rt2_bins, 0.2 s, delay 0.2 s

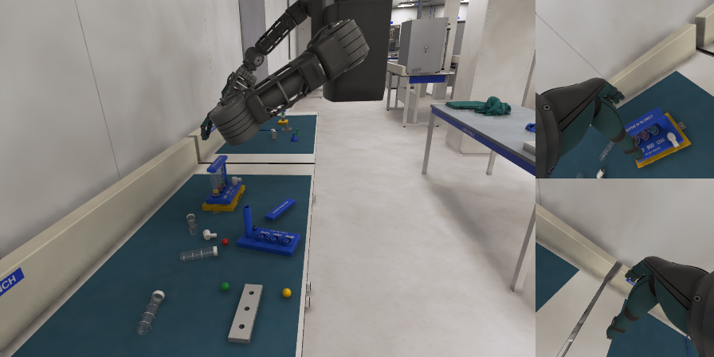R 505 -427 327, 0 0 -100, 100 0 0, 96, tips 15 -12 123, 21 106 124, 4 106 125, -13 107 122. L 460 6 262, 0 0 -100, -100 0 0, 96, tips 15 12 123, 21 -106 124, 4 -106 125, -13 -107 122. Base. Camera 98 1121 555, 16 -91 -38, -99 -15 -5

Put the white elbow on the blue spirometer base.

0 128 128 128 128 128 128 0 128 128 128 128 128 128 128 128 128 128 128 128 128 128 128 128 128 128 64 128 128 128 127 128 128 129 142 106 129 149 97 128 128 128
